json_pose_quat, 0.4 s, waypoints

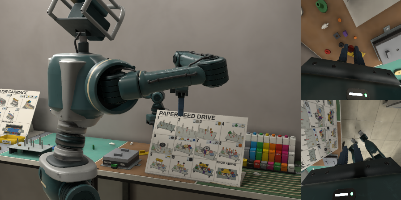R 377 -129 1115, -2 0 -100, -56 -83 1, 19. L 512 251 906, 1 1 -100, -99 11 -1, 18. Base. Camera -477 -1322 1408, 51 85 -17, 86 -51 1
{"right": {"position": [0.377, -0.129, 1.115], "rotation": [0.002, 0.955, -0.295, -0.008], "gripper": 0.019}, "left": {"position": [0.512, 0.251, 0.906], "rotation": [0.005, -0.668, 0.744, -0.001], "gripper": 0.018}, "base": [0.000, 0.000, 0.000]}

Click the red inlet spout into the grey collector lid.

{"left": {"position": [0.346, 0.258, 0.903], "rotation": [0.004, -0.672, 0.741, 0.000], "gripper": 0.000}}
